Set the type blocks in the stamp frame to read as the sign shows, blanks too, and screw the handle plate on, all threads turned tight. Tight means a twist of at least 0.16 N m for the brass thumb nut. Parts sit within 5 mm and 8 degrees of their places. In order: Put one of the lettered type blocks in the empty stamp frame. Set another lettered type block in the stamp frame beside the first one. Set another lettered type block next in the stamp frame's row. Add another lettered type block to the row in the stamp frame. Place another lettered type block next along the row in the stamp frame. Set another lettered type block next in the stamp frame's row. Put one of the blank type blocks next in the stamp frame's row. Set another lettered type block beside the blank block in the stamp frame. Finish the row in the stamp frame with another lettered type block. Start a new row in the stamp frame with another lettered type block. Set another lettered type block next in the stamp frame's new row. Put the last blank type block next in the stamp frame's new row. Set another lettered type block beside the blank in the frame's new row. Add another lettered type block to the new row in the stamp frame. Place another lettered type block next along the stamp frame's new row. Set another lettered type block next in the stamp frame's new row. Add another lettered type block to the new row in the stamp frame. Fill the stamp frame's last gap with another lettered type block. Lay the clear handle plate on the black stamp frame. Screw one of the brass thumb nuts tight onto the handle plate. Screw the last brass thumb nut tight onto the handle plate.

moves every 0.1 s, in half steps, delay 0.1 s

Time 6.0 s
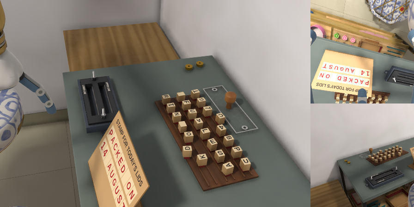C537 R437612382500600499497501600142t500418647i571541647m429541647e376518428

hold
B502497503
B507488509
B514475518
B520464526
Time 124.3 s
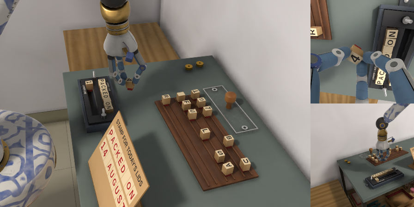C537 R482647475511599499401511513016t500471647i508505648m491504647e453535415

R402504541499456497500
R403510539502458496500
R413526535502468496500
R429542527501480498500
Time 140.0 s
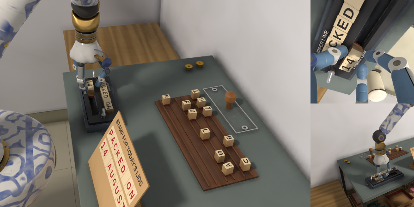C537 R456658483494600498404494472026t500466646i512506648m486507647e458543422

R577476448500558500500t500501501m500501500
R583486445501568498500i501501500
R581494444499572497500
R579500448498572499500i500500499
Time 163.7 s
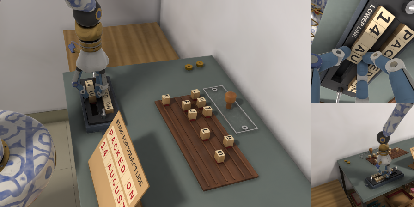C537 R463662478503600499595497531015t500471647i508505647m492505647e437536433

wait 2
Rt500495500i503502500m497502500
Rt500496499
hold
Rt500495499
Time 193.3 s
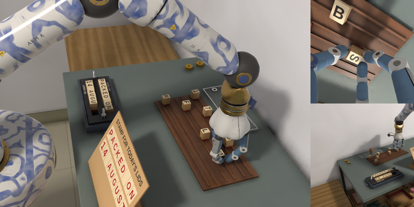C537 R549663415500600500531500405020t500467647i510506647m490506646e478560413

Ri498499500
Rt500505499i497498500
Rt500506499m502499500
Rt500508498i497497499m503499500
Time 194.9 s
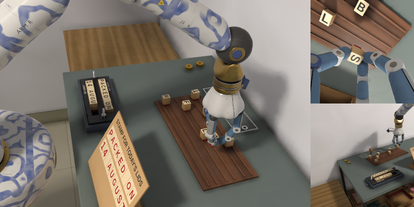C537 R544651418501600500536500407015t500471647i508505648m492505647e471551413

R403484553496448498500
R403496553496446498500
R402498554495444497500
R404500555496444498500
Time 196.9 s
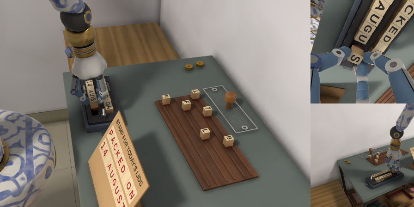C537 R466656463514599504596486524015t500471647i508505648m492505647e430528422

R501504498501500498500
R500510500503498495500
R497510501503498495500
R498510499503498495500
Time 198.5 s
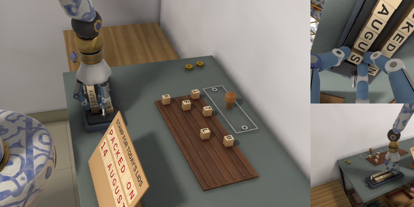C537 R466662464504600503597495526015t500471647i508505648m492505647e437531425

R497504505
R498504504
hold
Rt500501500i500499499m499499500
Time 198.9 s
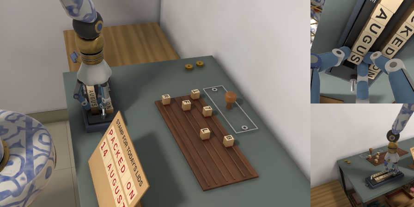C537 R466663465504600503597495526015t500472647i508505648m492505647e438532426

Rm498499500
Ri502499499
R500500500t500496500i501499500
Rt500496499
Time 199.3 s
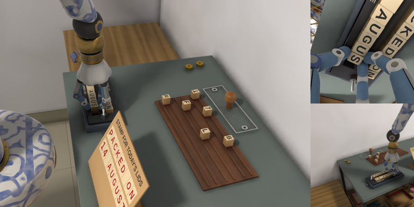C537 R466663465504600503597495526017t500471647i508506647m491506647e438532426

Ri499498501m500498500
Rt500496499i498498500m501499500
Rt500495500m502500500
Rt500497500i497498499m503501499
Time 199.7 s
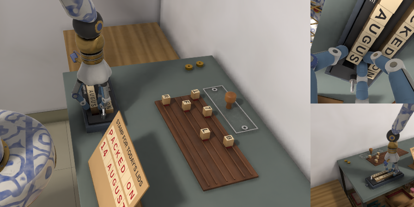C537 R466663465504600503597495526019t500466646i508505648m491505647e438532426

Rt500499501i498499499m503501500
Rm501500500
Ri500500499
Ri501501500m499500500
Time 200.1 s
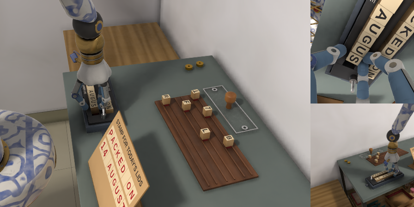C537 R466663465504600503597495526020t500464647i507505648m493506647e438532426

Ri502501500
hold
hold
Ri500499500
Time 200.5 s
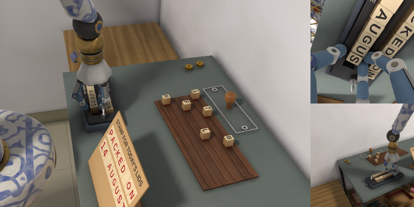C537 R466663465504600503597495526021t500464647i508506648m492506647e438532426

hold
R500496500i499499500
R500488500
R504476502
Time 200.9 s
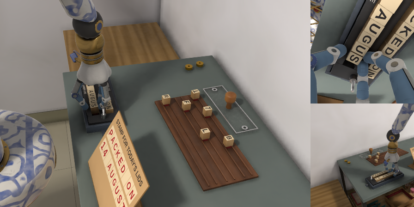C537 R466663465504600503597495526021t500464647i508506648m492506647e438532426

R515464505
R535458510499498502500i501500500m499500500
R566462519499496502500i502501500e529506487
R596472527499494502500i503501500
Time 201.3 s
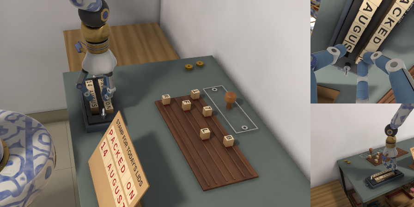C537 R470656466504600503596496526021t500464647i508505648m492506647e438530422

R608486531499494502500m499500500
R608496531499492502500
R609500531499492502500i500500499
R609500531500494500500
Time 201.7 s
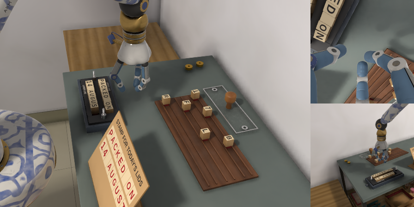C537 R492652472502600502595498531023t500464647i510506648m491506647e450537424

R609500531500494500500
R609500531500492500500
R611502532498492499500
R605502531499494497500
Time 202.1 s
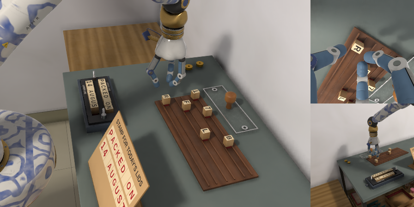C537 R520651480499600500593500537023t500464647i510506647m490506647e464552429

R593506528501496498500
R570508521
R537506511
hold
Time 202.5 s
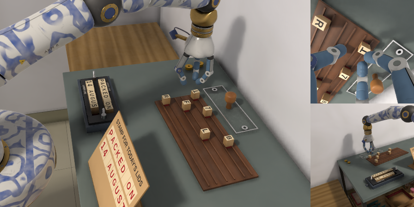C537 R537653485499600500592501539023t500464647i510506647m490506647e474575435

hold
hold
hold
R500500500
B503500500
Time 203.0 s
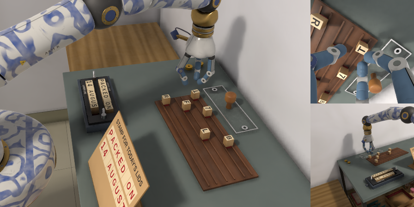C537 R538653485500600500592500539023t500464647i510506647m490506647e474577435

B508500500
B511500500
B508500500
hold
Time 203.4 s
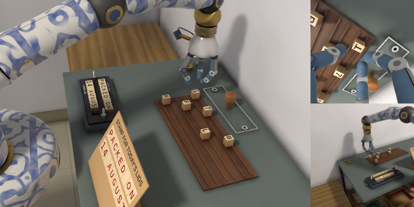C537 R540653485500600500592500539023t500464647i510506647m490506647e477576436

hold
hold
hold
R500512500
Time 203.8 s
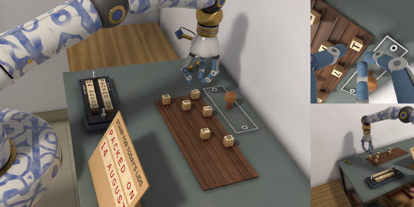C537 R541653486500600500592500539023t500464647i510506647m490506647e478576436

R500524500
R500524500
R500516500
R500508500
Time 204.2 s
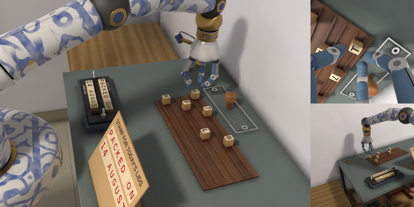C537 R541657486500600500592500539023t500464647i510506647m490506647e478578436

hold
hold
hold
R500508500
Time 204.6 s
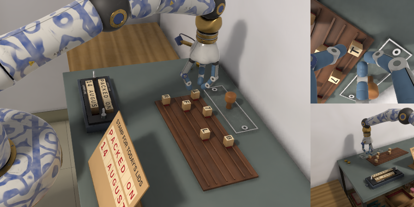C537 R541658486500600500592500539023t500464647i510506647m490506647e478579437

R500518500
R500520500
R500516500
R498512499
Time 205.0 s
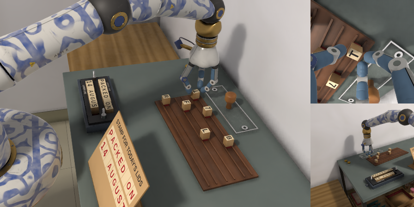C537 R541661486500600500592500539023t500464647i510506647m490506647e479580437

R498508499
hold
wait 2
R500500500t500506500i498498500m501499499
hold
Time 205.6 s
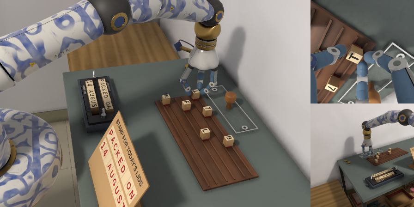C537 R541663486500600500592500539023t500464647i510506647m490506647e479581437

Rt500506500i498498500
Ri498499500
Rt500505499i497499499
Rt500507498i496498499
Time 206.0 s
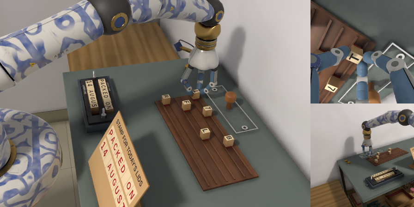C537 R541663486500600500592500539018t500469647i508505647m491505646e479581437

Rt500509498
Rt500508497i497496498m501498500
Ri498494498m502497500
hold
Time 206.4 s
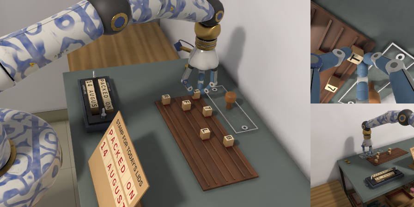C537 R541663486500600500592500539016t500472647i507506647m491506647e479581437

hold
R500490500
R498474499
R493452496500498500500
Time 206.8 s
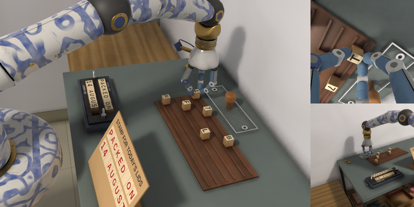C537 R541662486500600500592500539015t500472646i507506647m491506648e479580437

R484436492500492500500
R461440485499470502500
R437456478498446504500
R432472475498432504500
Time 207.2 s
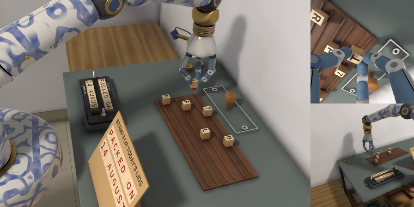C537 R537651484500600500587500548015t500472646i507506647m491506648e476568434

R434486476496426503500
R437494478496426503500
R435496477496426503500
R438496476496426503500
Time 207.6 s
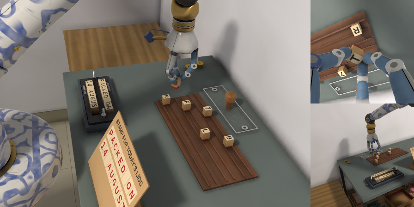C537 R522647479499600498549502587015t500472646i507506647m491506648e469553427

R438498476496426503500
R437500478496426500500
R437500478496426500500
R437498478496426500500
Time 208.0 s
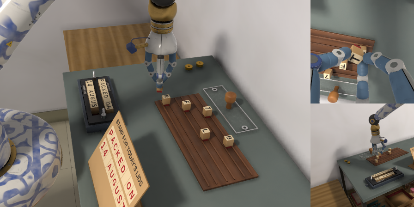C537 R508647474501600495494505600015t500472646i507506647m491506648e464543421

R436498475496426500500
R436500475496426500500
R438500476496426498500
R438498476498426499500
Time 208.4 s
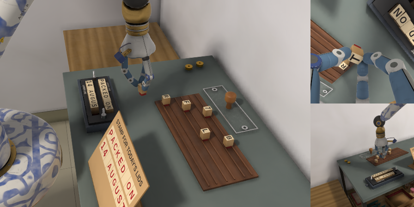C537 R496647470505600493447508585015t500472646i507506647m491506648e458536416

R435498477498426499500
R438500476499428497500
R438502476499426497500
R436504475499426497500
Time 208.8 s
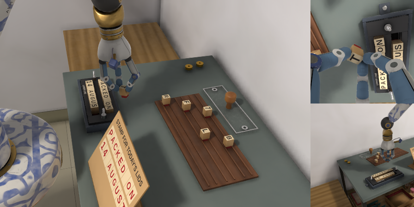C537 R480647464511599497407511536015t500472646i507506647m491506648e450530410

R438512476499430497500
R438528476499440497500
R443542476500456500500
R464542487500476500500
